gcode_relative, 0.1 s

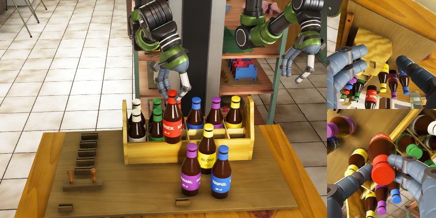R 612 -58 1035, 0 -1 -100, -60 -80 1, 17, tips 0 -17 144, 12 17 146, -12 17 146. L 425 321 1024, 17 -30 -94, 87 49 0, 39, tips 0 29 145, 12 -27 146, -12 -27 146. Base. Camera 1645 1 1599, -86 -7 -51, -8 100 0

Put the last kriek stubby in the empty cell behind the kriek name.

T1 G91 G1 X-14.1 Y3.4 Z5.9 A-0.1 B0.2 C0.0 S1.9
T2 G91 G1 X0.0 Y0.0 Z0.0 A0.0 B0.0 C0.0 S38.4
